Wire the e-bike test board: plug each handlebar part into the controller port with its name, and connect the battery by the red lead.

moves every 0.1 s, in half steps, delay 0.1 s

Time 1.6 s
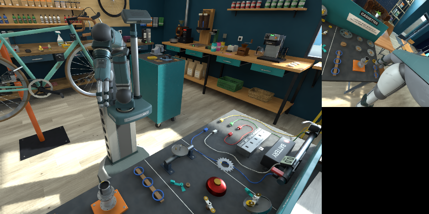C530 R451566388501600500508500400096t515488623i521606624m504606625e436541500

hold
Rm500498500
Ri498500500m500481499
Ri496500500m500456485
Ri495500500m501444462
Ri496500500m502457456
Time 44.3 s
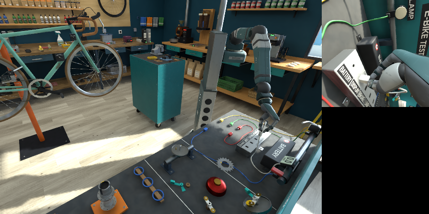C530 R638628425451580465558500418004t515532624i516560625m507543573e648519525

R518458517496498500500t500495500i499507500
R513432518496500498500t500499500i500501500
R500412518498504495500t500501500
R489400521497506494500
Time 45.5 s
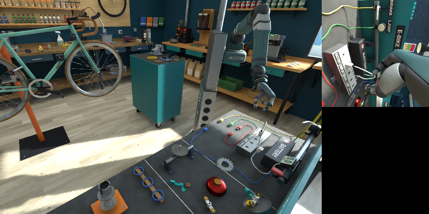C530 R635604443443564449566499425015t515525624i515569625m507543574e648492534

hold
R499500502499500502500
hold
R500502500500500500500
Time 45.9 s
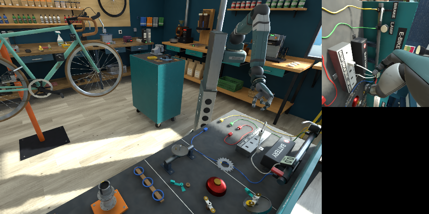C530 R635605444442562447567500426015t515525624i515569625m507543574e647492534

hold
R500500500 B492500506
B478500516
B461499528
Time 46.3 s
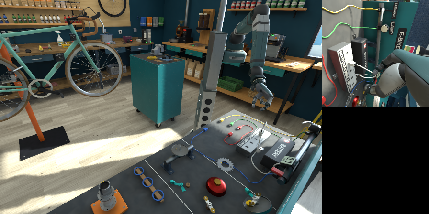C530 R635605445442562447568500426015t515525624i516569625m507543574e645492535

R493500501 B449498536
B444498540
R503500499 B446498537
B454499532
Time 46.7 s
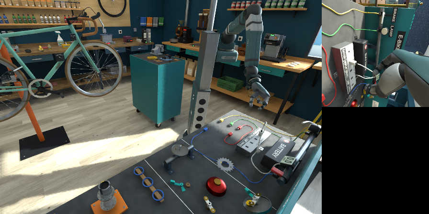C530 R630605446448562441575500434015t515525624i516569625m507543574e632492537

B467499523
B484500511
R503500499
hold
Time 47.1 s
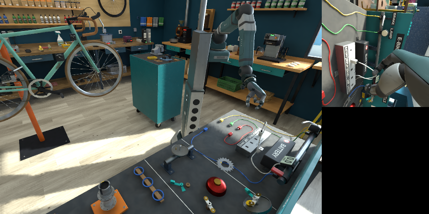C530 R628605447452562438578499438015t515525624i516569625m507543574e626492537

hold
hold
R497500501
hold
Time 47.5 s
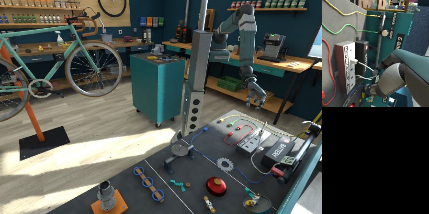C530 R628605447451562438578500438015t515525624i516569625m507543574e626492537

hold
hold
hold
R492510519
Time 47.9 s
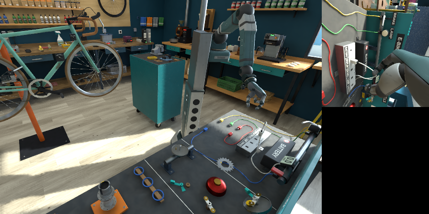C530 R628605447451562438578500438015t515525624i516569625m507543574e626492537

R485522537500502500500
R476536558501504498500
R471544566501506498500
R469554567
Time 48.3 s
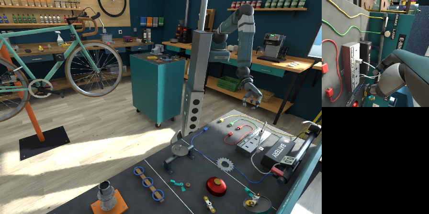C530 R625610455450562440577500436015t515525624i515569625m507543574e625493537

R471560562502504501500
R475566555502504501500
R479566548500504500500
R481566540500504500500
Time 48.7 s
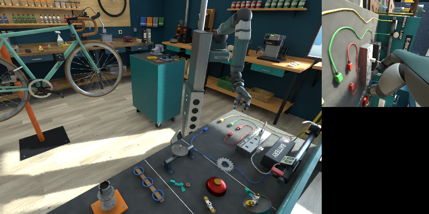C530 R620621466449563441575500434015t515525624i515569625m507543574e623499534

R485562533
R490548524500502500500
R493532517
R496516507
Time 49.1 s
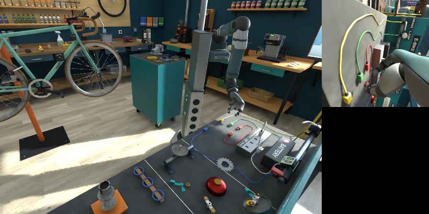C530 R617634474447563442574500432015t515525624i516569625m507543574e621510530

hold
hold
hold
R503510486
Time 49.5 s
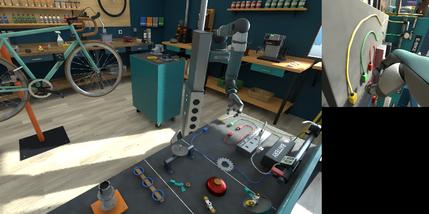C530 R617635474447562442574500432015t515525624i516569625m507543574e621511529

R505520469499498502500
R506528460
R504530459499498502500
R496528464497500501500
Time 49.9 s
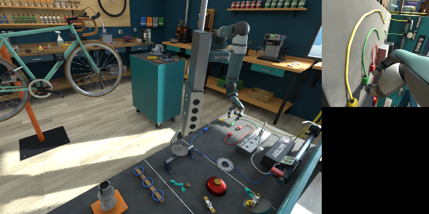C530 R617640467447562442574500433015t515525624i516569625m507543574e622517528

R490524472
R488518480500502500500
R490514485500502500500
R495508493
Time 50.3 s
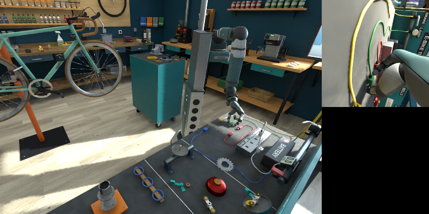C530 R615644462446561442574500432015t515525624i516569625m507543574e621522527

hold
Rt500501500i500499500
Rt500506499i500494499m500500499
Rt501507499m500500497
Ri501494499
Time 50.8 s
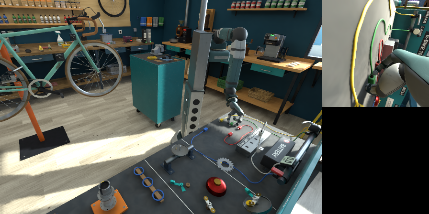C530 R615645462446561442573500432009t515529624i516565625m507543573e620523527

Rt501505499i501495499m500500497
Rt501506499i501494499m500500497
Rt500503500i500497500m500500497
Rm500500497
Rt500503499i500497499m500500497
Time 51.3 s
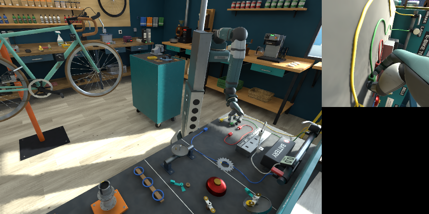C530 R615645462446561442573500432004t516533623i516561624m507543568e620523527

Rt500504499i500496499m500500497
hold
Rt500504499m500501498
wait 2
R500478500501504494500t501506499i501494499
R498456499500508487500t501508498i501492498m500501499
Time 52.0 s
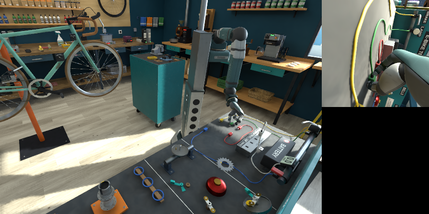C530 R615645462446561442573500432004t515533623i516561625m507544564e620521527

R498436495500514479500t501509498
R497432489501516473500t501510498i502490497
R495440479503520470500
R495454470501520469500
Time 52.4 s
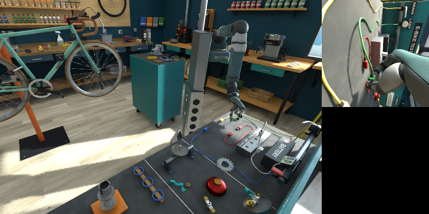C530 R615632461451570447565489425003t515534624i516560625m507545563e619509530

R495464463501520469500
R494470460501520469500
R494472460501520469500
R493474462501520469500
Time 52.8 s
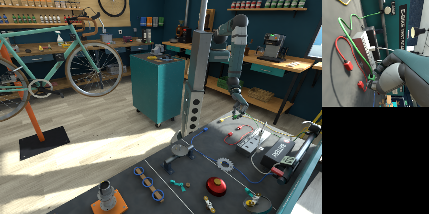C530 R614626454459579454552478417003t515534624i517560625m507545563e618506531

R494472460501520469500
R494474460501520469500
R493474462501520469500
R493474462501522469500
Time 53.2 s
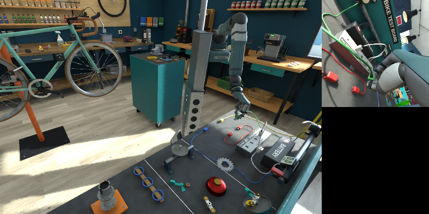C530 R613621447472587460533469411003t515534624i517560625m507545563e617504532

R491474461501522469500
R491474461500520470500
R493474462500520470500
R494476465499520472500
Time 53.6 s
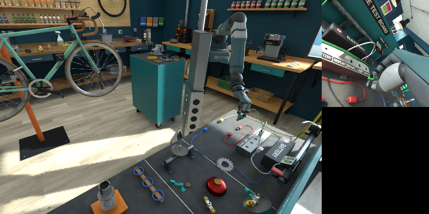C530 R612615438487592464509465407003t515534624i517560625m507545563e615503532

R494482472498516478500
R496488482499510486500
R498494490499506493500
hold
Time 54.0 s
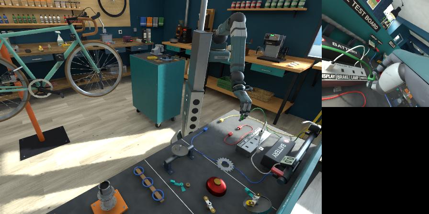C530 R612612433497593464495464407003t515534624i517560625m507545563e614503532

R500500500500500500500
hold
hold
B498500501
B494500504
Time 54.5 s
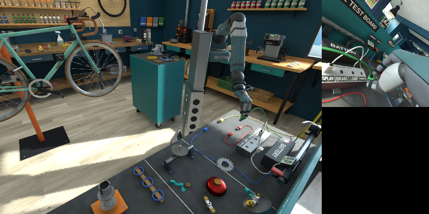C530 R611612432498593464494464407003t515534624i517560625m507545563e614503532

R499500502 B490500508
B485500513
B481500517
B476499521
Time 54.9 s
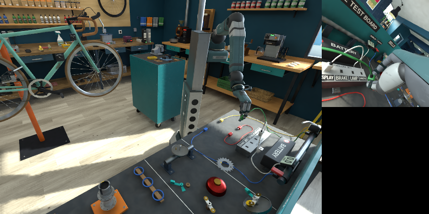C530 R611612432498593464496464407003t515534624i517560625m507545563e612503532

R500500500 B472499524
B467499526
R500500500 B463499528
B459499533
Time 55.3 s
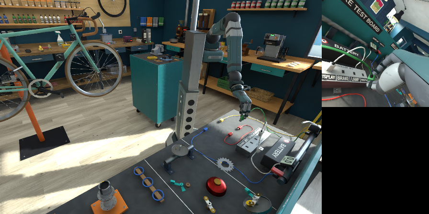C530 R611612432501593464504464407003t515534624i517560625m507545563e603503531

B455498536
B451498538
B448498540
R500500500 B444498542
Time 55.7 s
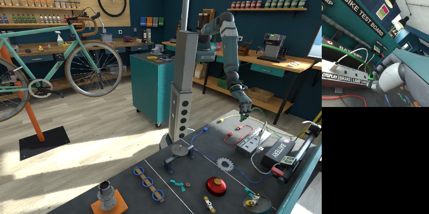C530 R611612432505593464514464408003t515534624i517560625m507545563e592503529

B441497546
Rt502510497i501490497 B438497548
B436497549
B433497550
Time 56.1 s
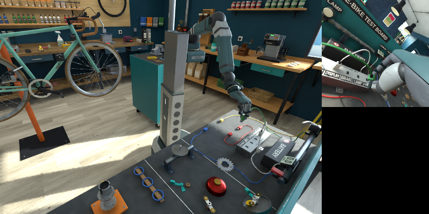C530 R611612431509593465525464410003t516534624i516560625m507545563e583503527

B430496554
B428496556
B426496556
B424496556
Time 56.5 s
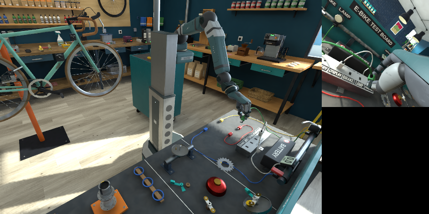C530 R610612430515593467540464416003t516534624i516560625m507545563e564503518

B423496559
B422495560
B422495560
R504500502 B420495560
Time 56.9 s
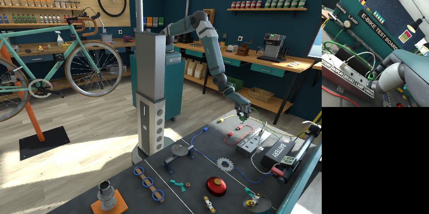C530 R610612429521593471555464424003t516534624i516560625m507545563e549503508

B420495559
B420495561
B421495560
B421495560
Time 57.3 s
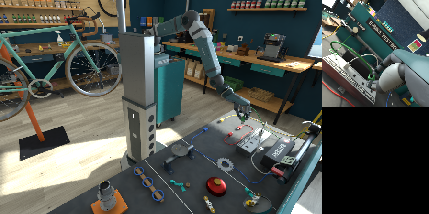C530 R609612428525593474566464434003t516534624i516560625m507545563e538503498

B422495559
B423495559
B424496557
R502500501 B425496556
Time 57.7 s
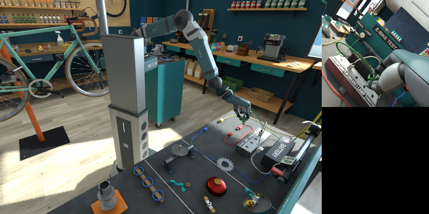C530 R609612427529593479576464446003t516534624i516560625m507545563e527503483

B427496555
B429496555
B432496552
B434496550
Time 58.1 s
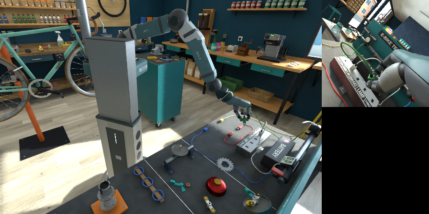C530 R609612425532593484584464459003t516534624i516560625m507545563e519503467

B437496547
B439497544
R500500500 B443497541
B446498539
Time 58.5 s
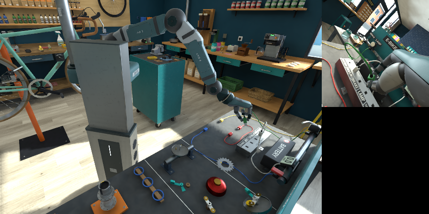C530 R610612424534593489589464473003t516534624i516560625m507545563e514503450

B450498536
B453498533
B457498531
R500500500 B461499527
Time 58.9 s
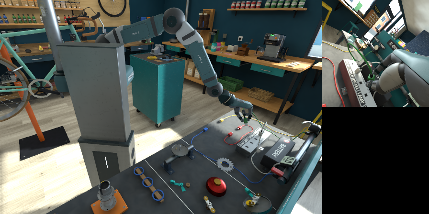C530 R610612424535593493592464483003t516534624i516560625m507545563e512503439

B465499522
B469499520
B474499518
R500500500 B478500513
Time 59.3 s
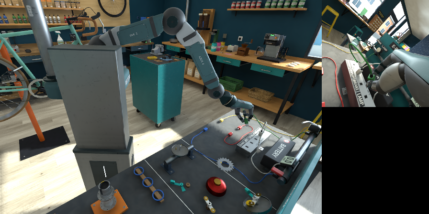C530 R610612423536593495593464489003t516534624i516560625m507545563e511503433

B482500510
B487500508
B492500507
hold
